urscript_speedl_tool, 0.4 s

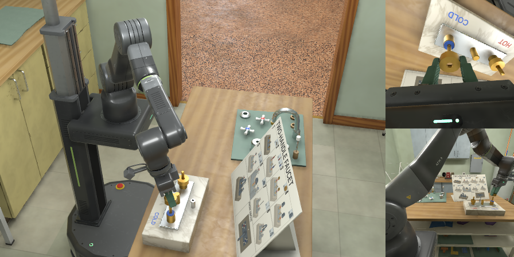R -72 1016 989, 20 98 6, -28 0 96, 37. Base. Camera 1171, 0 61 79, 100 0 0

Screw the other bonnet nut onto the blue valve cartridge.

speedl(in_tool([0.008, -0.001, 0.034, 0.00, 0.00, 0.00]), a=5)
rq_move(254)
set_base([0.000, 0.000, 0.000])
